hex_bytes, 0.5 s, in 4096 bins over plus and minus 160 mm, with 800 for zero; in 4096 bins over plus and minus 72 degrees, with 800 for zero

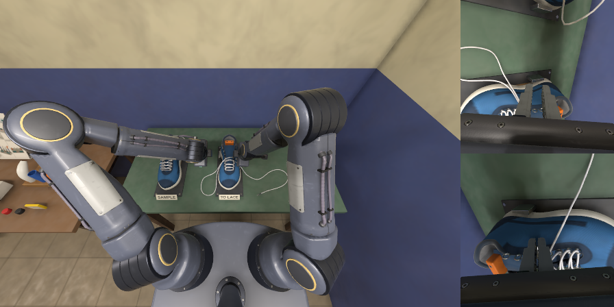R 41 664 455, -20 88 44, -6 44 -90, 3. L -121 597 429, 0 84 54, 0 -54 84, 14. Base. Head 0 54. Camera 803, 0 81 59, 100 0 0

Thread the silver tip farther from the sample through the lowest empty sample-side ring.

B586E447B73C8B8806FFF4C5805946800800800DFA800800800800800
